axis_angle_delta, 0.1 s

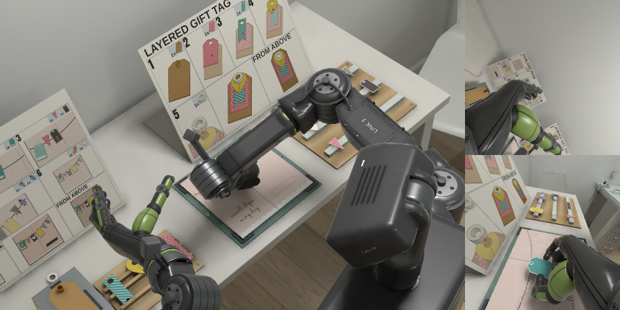R 510 -246 32, 43 -19 -88, -41 -91 0, 17, tips 17 25 106, 17 70 108, 6 44 68, -9 41 61, -21 40 55. L 417 130 456, 52 -85 5, -83 -48 27, 96, tips 15 12 123, 21 -106 124, 4 -106 125, -13 -107 122, -28 -104 102. Base. Camera -157 639 1389, 39 -52 -76, -84 -55 -5

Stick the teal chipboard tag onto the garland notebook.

right position: 1.1 3.7 -0.7; rotation: 0.41 0.17 -0.89 0.4; gripper: 1.3; thumb: 0.0 0.2 -0.1; index: 0.0 -0.3 -0.1; middle: 0.0 0.0 0.0; ring: 0.0 0.0 0.0; little: 0.0 0.0 0.0
left position: 0.0 0.1 0.0; rotation: -0.07 -0.96 -0.26 0.1
